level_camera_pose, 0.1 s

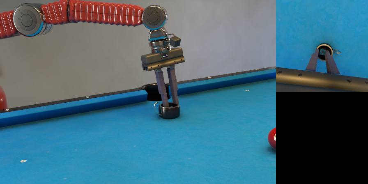R 91 296 1058, 14 99 -3, -92 12 -37, 25. Camera 1105, -1 24 97, 100 5 0
R523574515514599497408512463025

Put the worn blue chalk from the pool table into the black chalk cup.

R523573514514599497408512463025
